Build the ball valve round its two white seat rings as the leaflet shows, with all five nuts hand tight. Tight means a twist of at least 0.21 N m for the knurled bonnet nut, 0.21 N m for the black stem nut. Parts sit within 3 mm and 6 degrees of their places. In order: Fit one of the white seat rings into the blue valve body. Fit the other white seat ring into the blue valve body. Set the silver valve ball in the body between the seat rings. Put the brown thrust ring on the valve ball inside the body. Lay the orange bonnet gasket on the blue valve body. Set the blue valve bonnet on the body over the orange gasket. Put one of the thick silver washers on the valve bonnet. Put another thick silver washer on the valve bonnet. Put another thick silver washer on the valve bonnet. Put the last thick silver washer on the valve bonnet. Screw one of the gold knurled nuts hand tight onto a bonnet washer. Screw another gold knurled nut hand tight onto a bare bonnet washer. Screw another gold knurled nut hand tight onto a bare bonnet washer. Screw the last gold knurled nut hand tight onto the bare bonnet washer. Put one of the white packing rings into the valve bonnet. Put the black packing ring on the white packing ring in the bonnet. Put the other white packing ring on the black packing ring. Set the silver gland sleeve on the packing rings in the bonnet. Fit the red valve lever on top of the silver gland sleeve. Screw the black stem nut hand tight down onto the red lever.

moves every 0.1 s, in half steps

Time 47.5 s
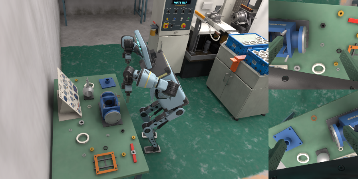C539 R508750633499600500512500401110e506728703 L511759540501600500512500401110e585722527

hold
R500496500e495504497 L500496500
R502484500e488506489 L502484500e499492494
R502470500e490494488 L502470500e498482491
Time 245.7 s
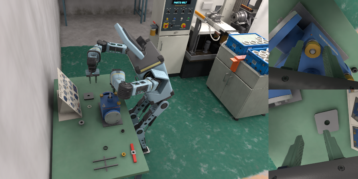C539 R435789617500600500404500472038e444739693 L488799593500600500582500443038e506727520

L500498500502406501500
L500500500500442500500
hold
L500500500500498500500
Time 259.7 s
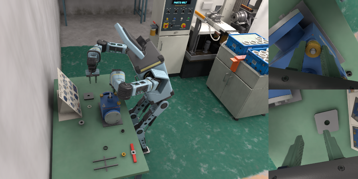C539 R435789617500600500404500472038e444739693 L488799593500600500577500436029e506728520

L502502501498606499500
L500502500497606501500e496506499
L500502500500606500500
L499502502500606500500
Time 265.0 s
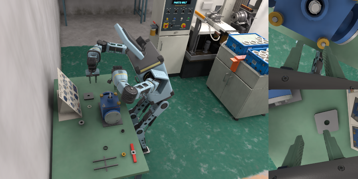C539 R435789617500600500404500472038e444739693 L490786585499600500440499580038e515729512

L510492463501408498500e538490479
R500498500 L511492464503408499500e543492478
L511494464500406500500e543492476
L512492462500406500500e542496480
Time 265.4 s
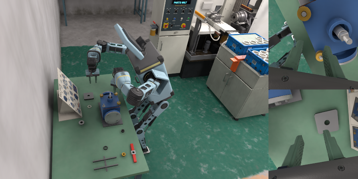C539 R435789617500600500404500472038e444739693 L492784577499600500402499521038e525727506

L510490463501408498500e542496480
L510492463501408498500e544494480
L510492463500408500500e543498482
L511492464500408500500e543502482
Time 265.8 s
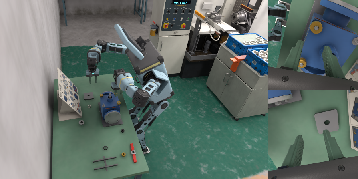C539 R435789617500600500404500472038e444739693 L494782569499600500412499452038e535727502

L511492464501408498500e543500484
L511492464503408499500e544502487
L509492465502412501500
L510494469500424500500
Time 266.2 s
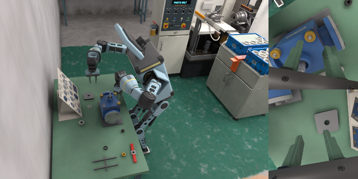C539 R435789617500600500404500472038e444739693 L497780561499600501464500407038e544728499

L508496475501438498500
L504498487501464498500
hold
hold
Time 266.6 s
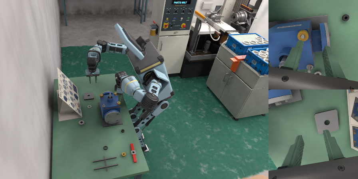C539 R435789617500600500404500472038e444739693 L498780557500600501493501400038e548729498

B501500500
B509502500
L498500499 B524504500
B538506500
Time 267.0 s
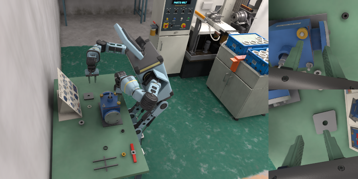C539 R432788615499600499404499472038e440739691 L495779556499600500493500400038e544729496

B547508501
B546508501
B538507500
B523504500
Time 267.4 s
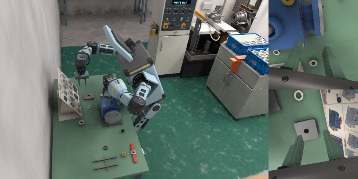C539 R412789605500600500404500472038e422739682 L475780546500600501493501400038e526729487

hold
hold
hold
hold
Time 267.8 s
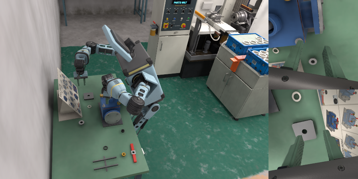C539 R412788605500600500404500472038e421739682 L475779546500600500493500400038e525729486

hold
hold
hold
hold
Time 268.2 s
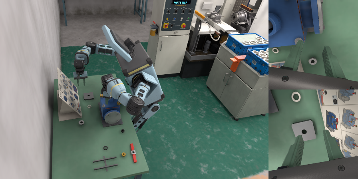C539 R412789605500600500404500472038e421739682 L474780546500600500493500400038e525729486

hold
hold
R496472505500500500513 L508494482500498500508
R489448515 L520492462500494500500
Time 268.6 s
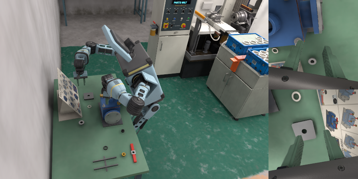C539 R411787605500600500404500472047e421738682 L475779544500600500493500400044e526730486

R470458543 L531514443500490500500
R450486570 L538544426500490500500
R442510584 L540558420500490500500
R442528584 L539558418498490499500
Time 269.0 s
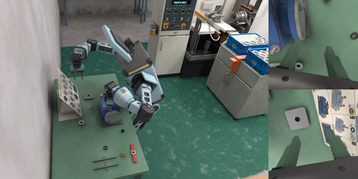C539 R402782619500600499404500472051e421737693 L483787529499600501501501400046e545741483

R442536584 L541556419498490499500
R440536584 L541558417500488500500
R440536584 L541558417500488500500
R442536584e511514550 L539558418498490499500e574542526
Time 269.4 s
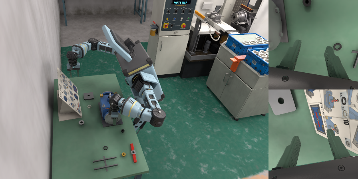C539 R388790637500600499404500472051e423743706 L492799510500600501510501400046e565753486

R442536584 L539558418498490499500e565538527
R440534584 L539556418498490499500e559530527
R440536584 L541558417498488499500e550522527
R442534584 L539556416497488501500e543514524
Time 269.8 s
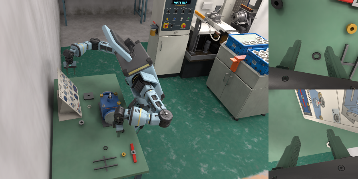C539 R375798656501600499404500472051e425746715 L501812492500600501518501402046e578760492

R442536584502500501500 L541558419498490499500e534510519
R442540584 L540556420500490500500e522512516
R446550577 L535552423500490500500e517510512
R450558570 L530544432498490499500
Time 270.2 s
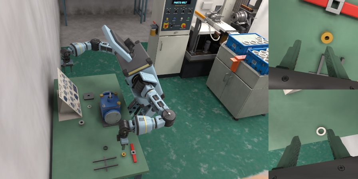C539 R362806674501600499404500472051e426750717 L510824474500600501525501403046e584762496

R461582555 L519528460
R473590540 L506508489
R484582522
R493564510501500503500
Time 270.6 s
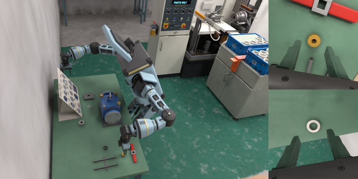C539 R356825684501600500404501472051e425758714 L512828469501600500528500404046e584762496

R498534499 L500500500
R501510498
hold
hold
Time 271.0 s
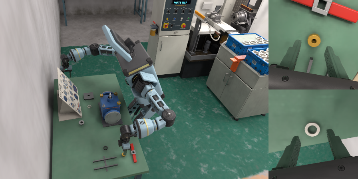C539 R356829684500600500404500472051e425760714 L512828469500600500528500404046e584762496

R500520500 L501522498
R502540501 L499546496
R503544499 L499550496
R500534500 L501542498499500502500e496506499
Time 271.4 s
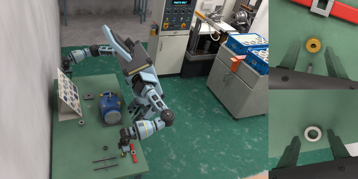C539 R356836684500600500404500472051e425764712 L512836469501600500528500404046e582761494

R500520500 L502524501
hold
R500500500
L500500500500500500460
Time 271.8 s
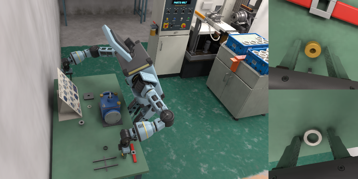C539 R356838683500600500404500472051e425765711 L512839469500600500528500404046e582762495

L500502500500500500460
L500500500500500500460
L500500500500500500468
hold
R500500500500500500460
R500500500500500500460
R500500500500500500460
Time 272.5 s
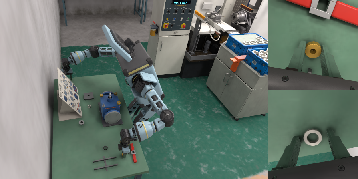C539 R356838684500600500404500472051e425765711 L512839469500600500528500404028e582762495

hold
hold
R500500500500500500460
R500500500500500500467
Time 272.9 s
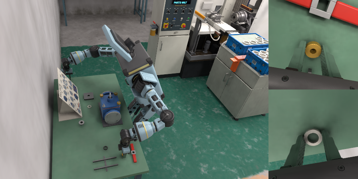C539 R356838684500600500404500472032e425765712 L512839469500600500528500404028e582762495

hold
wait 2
L497470503500494500500
L494442511500488500500
L481436540502478501500
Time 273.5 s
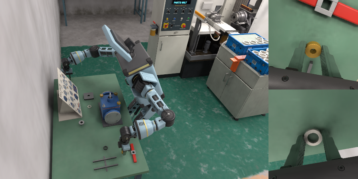C539 R356838683500600500404500472032e425765712 L511831471499600500534500406028e583762495

L464442568503468499500e491504495
L455446582501464498500
L453450588500464500500
L452452590502464501500
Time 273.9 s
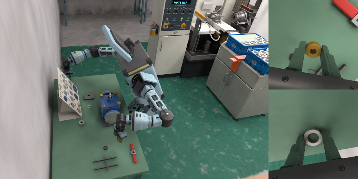C539 R356838684500600500404500472032e425765712 L501819489500600499558500419028e580761493

L452454590503462499500
L452454590503462499500
L452454590502464501500
L453454588502464501500
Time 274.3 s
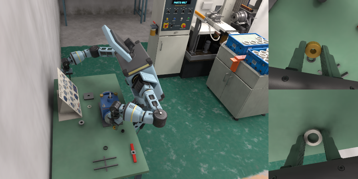C539 R356838684500600500404500472032e425765712 L491809509500600499579500438028e567755487

L451452587502462501500
L451452589503462499500
Re500498500 L452454590503462499500e394440489
L453454588502462501500
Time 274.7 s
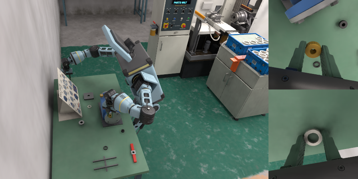C539 R356838684500600500404500472032e425765712 L480798529500600500593500463028e545744482

L453452588500462500500
L452452590502462501500
L451452587502462501500e397430532
L453456582502466501500
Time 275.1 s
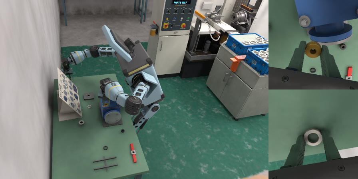C539 R356838683500600500404500472032e425765712 L470788548500600500600500491028e521729487

L460462571502470501500
L478478543502482501500
L491492514500494500500
hold
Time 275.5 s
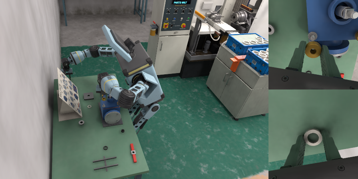C539 R356838684500600500404500472032e425765712 L466784556500600500600500502028e510722493

hold
hold
hold
L500504500
L501508498
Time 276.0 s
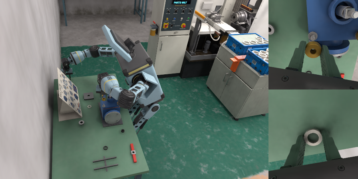C539 R356838684500600500404500472032e425765712 L466785556500600500600500502028e510722493

L501510498
L500510500
L500510500
L500512500
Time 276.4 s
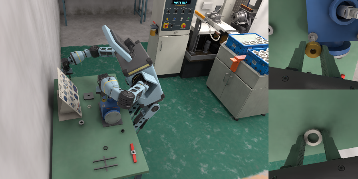C539 R356838684500600500404500472032e425765712 L466787556500600500600500502028e510723492

L498512499
L498510499
L500510500
L500512500
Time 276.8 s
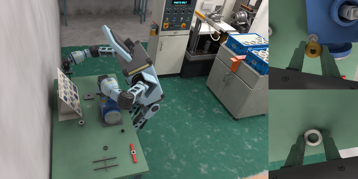C539 R356838684500600500404500472032e425765712 L466790556500600500600500501028e509724492

L500512500
L500510500
L500510500
L500510500
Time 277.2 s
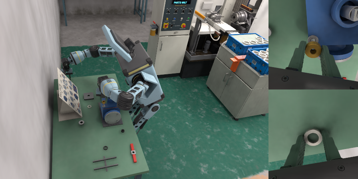C539 R356838684500600500404500472032e425765712 L466792556500600500600500502028e508725492

L500512500
L500512500
L500510500
L500510500
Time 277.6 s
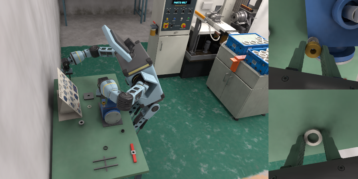C539 R356838684500600500404500472032e425765712 L466795556500600500600500502028e508727492

L500512500
L500512500
L500510500
L500510500
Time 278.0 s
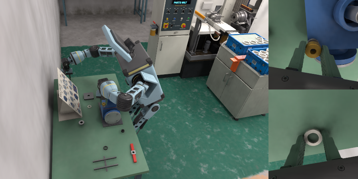C539 R356838684500600500404500472032e425765712 L466797556500600500600500502028e507728492

L500510500e497500501
L500508500e500496500
hold
hold
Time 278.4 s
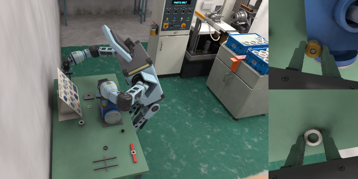C539 R356838684500600500404500472032e425765712 L466798556500600500600500502028e507728492

L500502500500530500504
L500502500500564500500
L500502500500586500500e501506496
L500502500500600500500
